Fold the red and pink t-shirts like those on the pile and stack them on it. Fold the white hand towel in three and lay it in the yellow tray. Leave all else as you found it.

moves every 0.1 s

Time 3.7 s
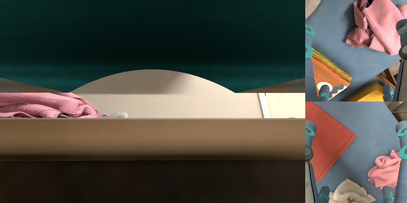C487 R511437297500600500400500500126t500427623i572500623m500572623r428500623e572415274 L431449321501600500600499501126t500573623i573500623m500427623r427500623e393424267 E500488

R500499499 L500499499
R500497499 L500497499
R500494498e500501507 L500494498e498500503
R500489497501500500500e500500511 L500489498e496499505
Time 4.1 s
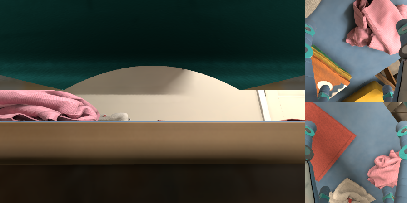C487 R511437297500600500400500500126t500427623i572500623m500572623r428500623e572415275 L431448320501600500600499501126t500573623i573500623m500427623r427500623e392424268 E500488

R500485498e500495510 L500485498501500500500e496494505
R500482498e499490506 L500481498e498490504
R500478498e498484501 L500478498e500486503
R500475499e497480497 L500475499e502484503
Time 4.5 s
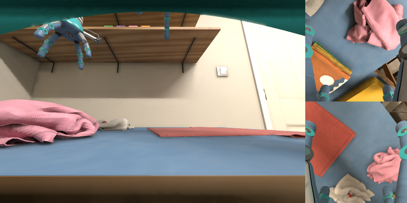C487 R511436297500600500400500500126t500427623i572500623m500572623r428500623e571420277 L431448320500600501600500501126t500573623i573500623m500427623r427500623e392429269 E500488

R500472499e496477493 L500472499e503482503
R500473498e497477492 L501473498e503482502
R500475499e498477493 L501475499e503480499
R500478499e499478495 L500477499e502479498
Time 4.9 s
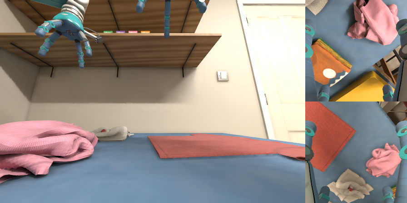C487 R511435297500600500400500500126t500427623i572500623m500572623r428500623e569419274 L431447320500600501600500501126t500573623i573500623m500427623r427500623e393430270 E500488

R500478499e499479496 L500478499e501479498
R500477499e499479496 L500478499e502479498
R500476499e499478495 L500477500e503479498
R500477499e498478495 L500477499e503478498
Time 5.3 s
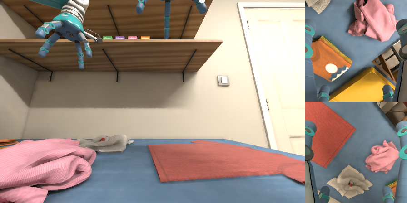C487 R511436297500600500400500500126t500427623i572500623m500572623r428500623e569420273 L431447320500600501600500501126t500573623i573500623m500427623r427500623e394430270 E500488

R500478499e499480497 L500478499e502479498
R500478499e499479496 L500478499e502479498
R500478500e499479497 L501478500e502480499
R500477500e498479497 L500477499e502479499
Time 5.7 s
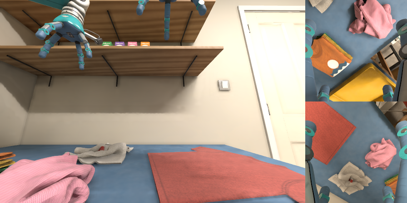C487 R511436297500600500400500500126t500427623i572500623m500572623r428500623e568420271 L431448321500600501600500501126t500573623i573500623m500427623r427500623e395431269 E500488

R500476499e498478496 L500476500e502478498
R500478499e499479498 L500478499e502479499
R500478499e499480498 L500478499e502479499
R500478500e498479497 L500477500e502479498
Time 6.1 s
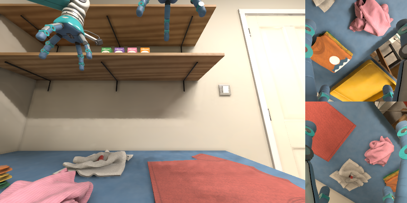C487 R511437298500600500400500500126t500427623i572500623m500572623r428500623e567421270 L431448321500600501600500501126t500573623i573500623m500427623r427500623e396431269 E500488

R500478499e499480498 L500478500e502480499
R500479499e499480498 L500479499e501481499
R500479500e499480498 L500479499e501480499
R500477500e498479497 L500478499e502479499
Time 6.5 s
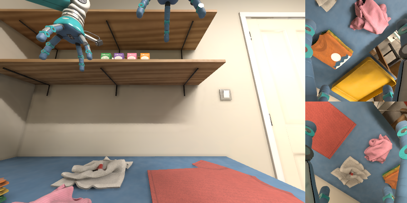C487 R511437298500600500400500500126t500427623i572500623m500572623r428500623e567421269 L431449321500600501600500501126t500573623i573500623m500427623r427500623e397432268 E500488

R500478499e499479498 L500478499e501480499
R500479499e499480499 L500479499e501480500
R500479500e499480498 L500479500e502479499
R500478500e499480498 L500479500499500500500e502479499
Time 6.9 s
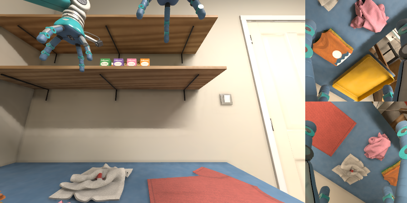C487 R511438298500600500400500500126t500427623i572500623m500572623r428500623e566421268 L431449322500600501600500501126t500573623i573500623m500427623r427500623e398432268 E500488

R500478499e499479499 L501478499e502479500
R500480499e501480501 L500479499e500481501
R500483500e503481501 L500483500e497482500
R500486500499500500500e503484501 L500487500e497485499
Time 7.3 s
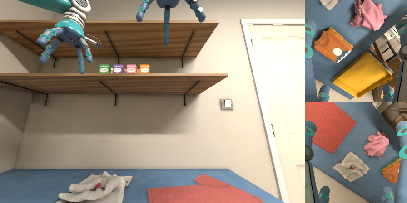C487 R511439299500600500400500500126t500427623i572500623m500572623r428500623e566421268 L431451322500600500600500501126t500573623i573500623m500427623r427500623e398432268 E500488

R500491499e501490500 L500491500e498491499
R500495499
hold
hold
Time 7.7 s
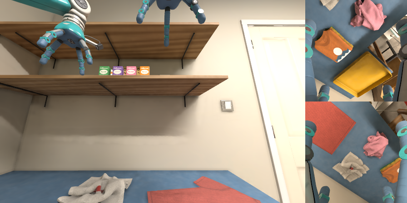C487 R511440299500600499400500500126t500427623i572500623m500572623r428500623e567421269 L431452322500600500600500501126t500573623i573500623m500427623r427500623e398432268 E500488

hold
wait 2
R500499499 E502513
E507539
E513574
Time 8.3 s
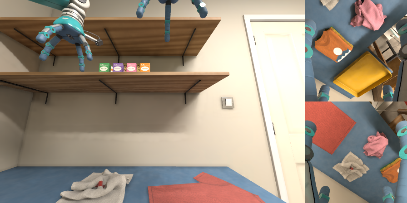C490 R512439298500600499400500500126t500427623i572500623m500572623r428500623e567420267 L432451322500600500600500500126t500573623i573500623m500427623r427500623e398431269 E500491

E519605
E522625
E523630
E521619
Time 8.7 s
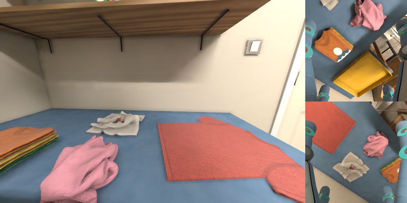C514 R516430295500600499400500507126t500427623i572500623m500572623r428500623e569411261 L438441324500600500600500493126t500573623i573500623m500427623r427500623e401422273 E504514

E517593
E510557
hold
hold
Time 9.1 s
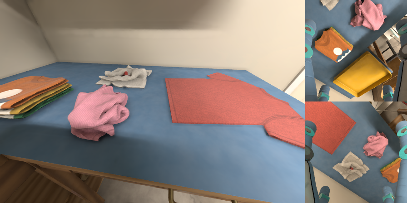C536 R521421295500600499401500514126t500427623i572500623m500572623r428500623e572402257 L445433329500600500599500487126t500573623i573500623m500427623r427500623e405413281 E508536

hold
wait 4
Li504500498r496500498
Li511500494r489500494
Li516500491r484500491
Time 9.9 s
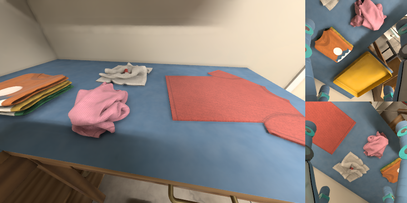C537 R521421295500600499401500514126t500427623i572500623m500572623r428500623e572402257 L445432330500600500599500487126t500573623i576500621m500427623r424500621e405413281 E509537

Li519500488r481500488
hold
Li509500493r491500493
hold
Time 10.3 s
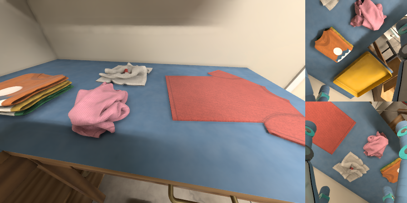C537 R521421295500600499401500514126t500427623i572500623m500572623r428500623e572402257 L445432330500600500599500487126t500573623i594500610m500427623r406500610e405413281 E509537

hold
hold
Ri504500498r496500498
Ri512500494r488500494
Ri512500494r488500494
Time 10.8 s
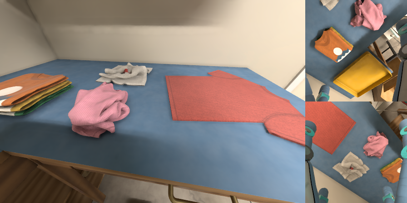C537 R521421295500600499401500514126t500427623i579500620m500572623r421500620e572402257 L445432330500600500599500487126t500573623i596500608m500427623r404500608e405413281 E509537

Ri518500489r482500489
Ri515500489r485500489
Ri510500492r490500492
Ri506500495r494500495
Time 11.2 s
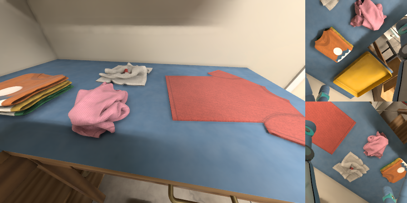C537 R521421295500600499401500514126t500427623i594500610m500572623r406500610e572402257 L445432330500600500599500487126t500573623i596500608m500427623r404500608e405413281 E509537

hold
R500499499t500504500m500496500 L500499499t500496500m500504500
R503505498500498500500t500512500m500488500 L503504497500502500500t500488500m500512500e498499497
R507511498500495500500t500512500 L507510496500504500500t500488500m500512500e497497495
R510514497501494500500t500510499m500490499 L509512496500505500500t500490500m500511500e498496495
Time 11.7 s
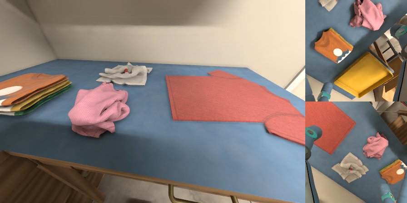C537 R522423295500600499401500511112t500437624i597500608m500562624r403500608e575402258 L446434329500600500599500484112t500563623i596500608m500437624r404500608e404412280 E509537

R511514497501494500500t500507500m500490500 L510513496500506500500t500493500m500511500e499496496
R510516497500493500500t500505500m500489500 L510514495500506500500t500495500m500511500e498499498
R510517497500493500500t500505500m500488500 L510516495500506500500t500495500m500511500
R512519497500492500500t500506500m500489500 L512518496500507499500t500494500m500511500
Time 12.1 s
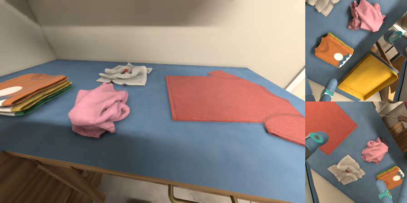C537 R527431294500600500400500501092t500445623i597500608m500551623r403500608e583405259 L451441328500600500597500475092t500555624i596500608m500449623r404500608e404412280 E509537

R514521497500491500500t500507500m500489500 L513519496500508499500t500493500m500511500
R515523497500491500500t500508500m500488500 L514520494500508500500t500492500m500512500
R516525496500490500500t500508500m500488500 L515522493500508500500t500492500m500512500
R517527496500489500500t500508500m500488500e525513499 L517525493500510500500t500492500m500512500
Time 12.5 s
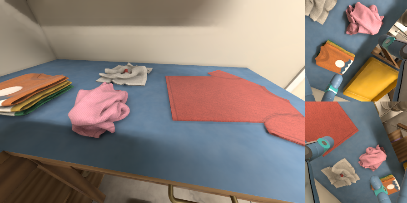C537 R533441293500600500401500487070t500454623i597500608m500538623r403500608e594410260 L457451326501600500593499464070t500546624i596500608m500462624r404500608e403414282 E509537

R518529496500488500500t500508500m500488500e525513498 L518527494500511500500t500493500m500512500
R520531496500487500500t500512500m500494500e526516499 L519529493500511500500t500488500m500506500
R522534496500487500500t500512500m500495500e527518499 L521530492500511500500t500488500m500505500
R523536495500486500500t500512500e528520498 L522533492500512500500t500487500
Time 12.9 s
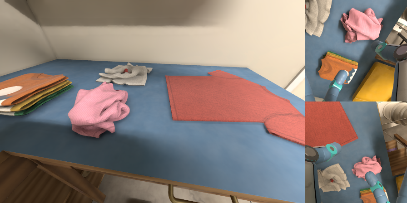C537 R542455292500600500405500468048t500466623i597500608m500528623r403500608e605416259 L465463323500600499586500449048t500534624i596500608m500472624r404500608e405417286 E509537

R523537495500485500500t500506498i499500501m500488496r501500501e527521497 L523534492500513499500t500494498i499500501m500512496r501500501
R524539495500484500500t500503500m500499500e527522495 L523535491500514499500t500496500i501500500m500501500r499500500
R525541495500484500500t500502500m500501500e526523493 L524537491500514500500t500498500m500499500
R526541495500484500500e525524492 L525538491500514500500
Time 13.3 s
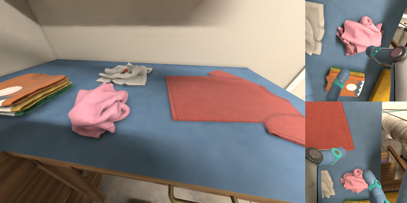C537 R552473290500600500415500447037t500473623i596500609m500523623r404500609e617426257 L476479320500600499574499433037t500527623i597500608m500477623r403500608e410422291 E509537

R526542495500484500500e524524491 L525538490500514500500
R526542495500484500500e523523489 L525538490500514500500
R526542495500483500500 L525538490500515499500
R526541495500483500500 L525538491500515499500
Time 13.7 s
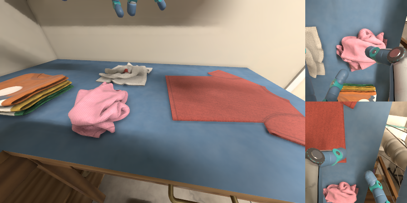C537 R564491288499600500431499428038t500474623i596500609m500526623r404500609e627436253 L487496316500600499558499418038t500526623i595500610m500474623r405500610e419428298 E509537

R525541495500484499500i500500499 L525537491501514500500
R524540495500485499500 L524536491501513500500
R524538495500485500500i501500499 L523534491500513500500
R523536495501485500500i503500497 L522533492500513500500
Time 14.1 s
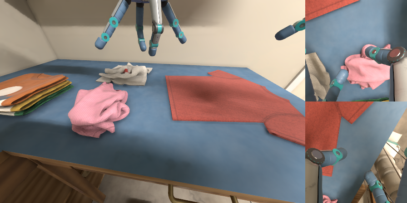C537 R574509286500600499449499414038t500474623i594500611m500526623r404500609e634445247 L497512313500600499540500408038t500526623i595500610m500474623r405500610e430437303 E509537

R522535495501486500500i503500497e510512486 L521532492500512499500
R520532496500487500500i503500497 L519529493500511499500
R519530496500488500500 L518527493500510500500
R518528496500489500500 L517525493501510500500
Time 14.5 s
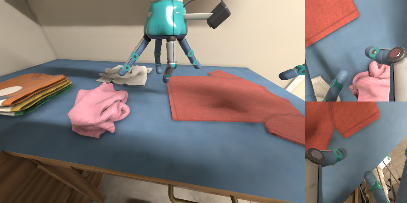C537 R583524285499600499468499405038t500474623i594500611m500526623r404500609e638451242 L506526310500600499524499403038t500526623i595500610m500474623r405500610e440446305 E509537

R517526496500490500500 L516524493500509500500
R514523497500490500500 L515521494500508499500
R513522497501491500500 L513520495500508499500
R513520497501492500500 L512518495500507500500
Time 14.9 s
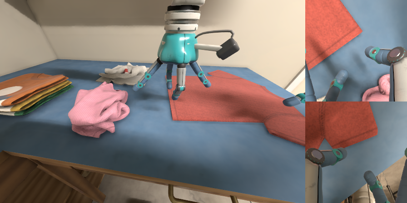C537 R589534284499600499481499402038t500474623i594500611m500526623r404500609e641455238 L512535308500600499512499401038t500526623i595500610m500474623r405500610e447453306 E509537

R512518497500493499500 L511516496500506500500
R510516498500493499500 L511514496501506500500
R509515498500494500500 L509514496501506500500
R509514498500494500500 L509513496500505500500
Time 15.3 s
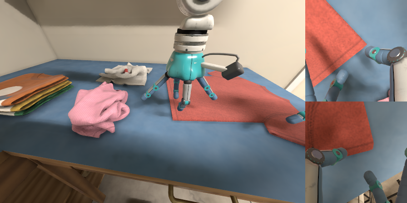C537 R594542283500600499491499400038t500474623i594500611m500526623r404500609e642458237 L517542307500600500503500400038t500526623i595500610m500474623r405500610e452459305 E509537

R509513498500495500500 L508511496500505500500
R505507499500497500500 L505506497
hold
L500499500
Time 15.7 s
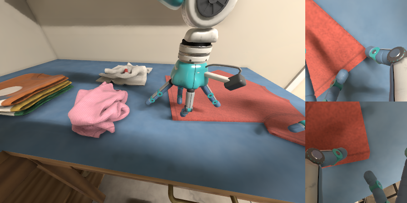C537 R597547282500600499497499400038t500474623i594500611m500526623r404500609e642460236 L519547306500600500497500400038t500526623i595500610m500474623r405500610e455462305 E509537

hold
R500499499
hold
R500498498 L500498498
L500497498
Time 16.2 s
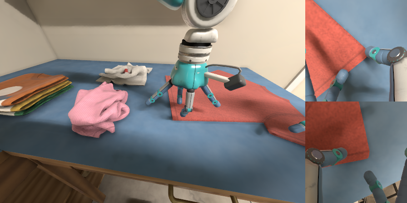C537 R597547282500600499497499400038t500474623i594500611m500526623r404500609e642460236 L519547306500600500497500400038t500526623i595500610m500474623r405500610e455462305 E509537

hold
hold
hold
R500502499 L499502500
R500506499501500500500 L499507500
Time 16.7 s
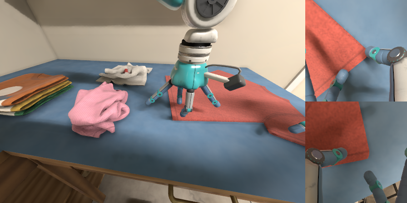C537 R597547282500600499497499400038t500474623i594500611m500526623r404500609e642460236 L519547306500600500497500400038t500526623i595500610m500474623r405500610e455462305 E509537

R501511498 L499512500
R502514498 L500514500
R502512498 L500512499e503506499
R501508499 L499509499e503503499
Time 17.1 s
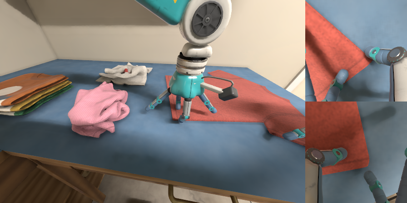C537 R598552282500600500497500400038t500474623i594500611m500526623r404500609e642462237 L519553306500600500497500400038t500526623i595500610m500474623r405500610e456465304 E509537

R500504499
R500501499
L500499500
hold
L500499499
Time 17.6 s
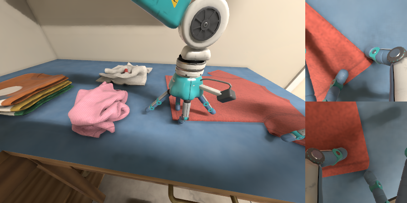C537 R598554282500600500497500400038t500474623i594500611m500526623r404500609e642463237 L519554306500600500497500400038t500526623i595500610m500474623r405500610e456466304 E509537

R500499499 L500500499
R500500499 L500501499
R500501499 L500501499
R500502499 L500501499
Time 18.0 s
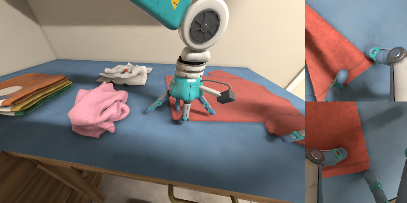C537 R598555281500600500497500400038t500474623i594500611m500526623r404500609e642463237 L519554306500600500497500400038t500526623i595500610m500474623r405500610e457466304 E509537

R500502500 L500502499
R500501500
R500501499
R500501499 Lm500499501
R500501499
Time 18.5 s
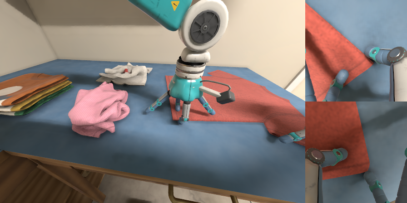C537 R598555282500600501497501400037t500475623i594500611m500526623r404500609e642464238 L519555307500600500497500400038t500526623i595500610m500475622r405500610e457466304 E509537

hold
Rt500499501 Lm500499502
hold
Rt500502501i502500498m500496500 Lt500495500i501500499m500502501r499500499
Rt500504500 Lm500504501
Rt500505500m500495500 Lt500495500m500505500
R500502498t500505500m500495500 Lt500495500m500502500
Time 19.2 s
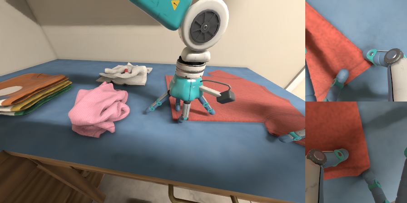C537 R598555282500600501497501400032t500477623i593500611m500522623r404500609e642464238 L519554307500600501497501400031t500521623i595500610m500476623r405500610e457466304 E509537

Rt500501500m500495500 Lt500495500m500499500
Rt500499500m500495500 L500501498499500500500t500495500m500499500
Rm500495500 L500501498t500495500
Rm500495500 Lt500495500
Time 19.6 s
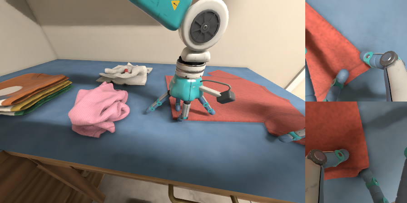C537 R598555282500600501497501400027t500477623i593500611m500517623r404500609e642464238 L519555307500600500498500400026t500515623i595500610m500476623r405500610e457466304 E509537

Rm500495500 L500502498t500495500
Rm500495500 Lt500495500
Rm500495500 Lt500495500
Rm500494500 Lt500494500m500499501
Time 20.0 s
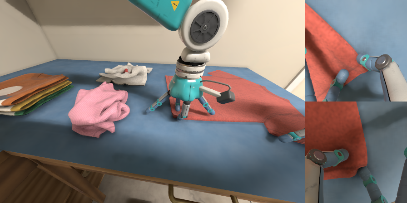C537 R598555282500600501497501400022t500477623i593500611m500512623r404500609e642464238 L519555307500600501498501400021t500509624i595500610m500475623r405500610e457466304 E509537

Rm500494500 Lt500494500
Rm500494500 Lt500494499
Rm500494499 Lt500494499
Rm500492502 Lm500501500
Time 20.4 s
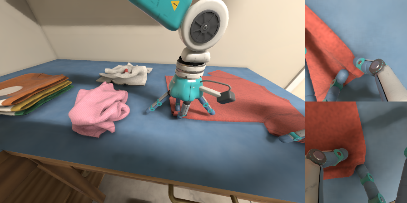C537 R598555282500600501497501400018t500476623i593500611m500507624r404500609e642464238 L519555307500600501498501400015t500503623i595500610m500475623r405500610e457466304 E509537

Rm500492501 Lt500490493i500500499m500516494r500500499
Rt500502500m500493500 Lt500482485i498500502m500529484r502500502
R500503500t500513495i502500499m500483488r501500501 Lt500478480i495500504m500536476r505500504
R500502501t500523489i499500501m500470474r503500503 Lt500482484i495500504m500530480r505500504
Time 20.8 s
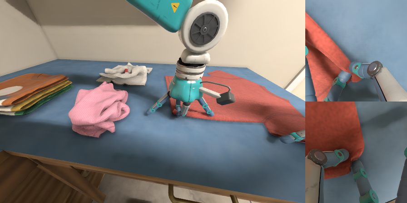C537 R598555281500600500497500400004t500479623i593500611m500497624r404500609e642464238 L519555306500600500498500400000t500495618i592500612m500483620r408500613e457467304 E509537

R500500500t500527483i496500503m500465464r506500505 L500500500i495500504r505500504
R500500498t500524485i495500504m500467467r506500505 L499501500i495500503r505500503
Ri495500504r506500504
R500501499i495500504r505500504 Li497500502r503500502
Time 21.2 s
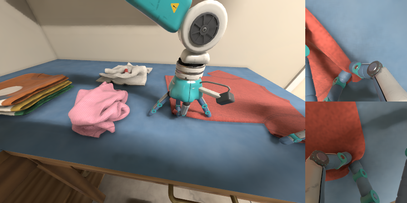C537 R598556282500600500497500400000t500482622i590500614m500495622r410500614e642464238 L519555306500600500497500400000t500495619i585500617m500483620r415500617e457467304 E509537

R500501499500500500500i495500504r505500504 Li495500503r505500503
Rr506500504 L500502500i494500503r506500503
R500502499r503500502 Li496500502r504500502
Li497500502r503500501
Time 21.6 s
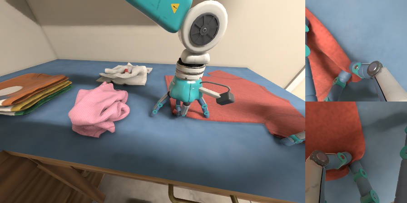C537 R598556282500600501497501400000t500482622i585500618m500495622r416500618e642464238 L519555306500600500498500400000t500495619i581500620m500483620r420500620e457467304 E509537

Rr501500501 Li496500502r504500502
Li496500502
Rr501500500 Li498500501
Rr499500499 Li498500501r502500501
R500501499 Li497500501
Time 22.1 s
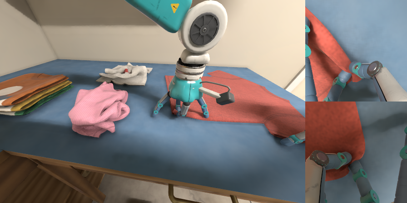C537 R598556282500600501497501400000t500482622i585500618m500495622r418500619e642464238 L519555306500600500498500400000t500495619i580500620m500483620r424500622e457467304 E509537

Rr502500501 Li497500501
Rr504500502 L499501500
R500502499 Li496500502
Rr503500502
Rr503500502 L500502500
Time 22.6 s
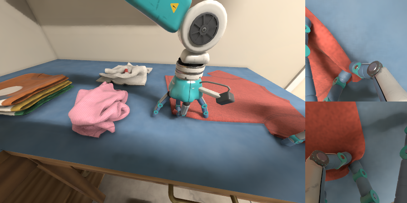C537 R598556282500600501497501400000t500482622i585500618m500495622r420500620e642464238 L519555306500600500498500400000t500496619i578500621m500483620r424500622e457467304 E509537

hold
Rr501500500
Rr499500499
Rr499500499
Rr501500500
Rr502500501
Rr503500501
hold
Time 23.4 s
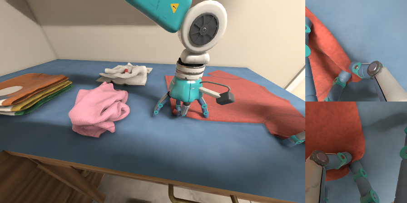C537 R598556282500600501497501400000t500482622i585500618m500495622r423500621e642464238 L519555306500600500498500400000t500496619i578500621m500483620r424500622e457467304 E509537

Re502509498
Re503515494 Le501503500
Re503518491
R500501499e503519491
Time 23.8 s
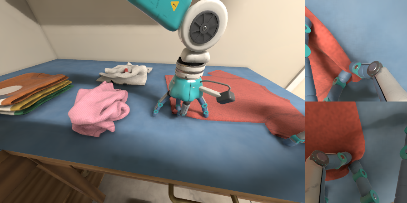C537 R598556282500600501497501400000t500482622i585500618m500495622r425500622e643469235 L519555306500600500498500400000t500496619i578500621m500483620r424500622e457467304 E509537

Re502519492
Re502520491 L499502499
Re502521490
Re500522492
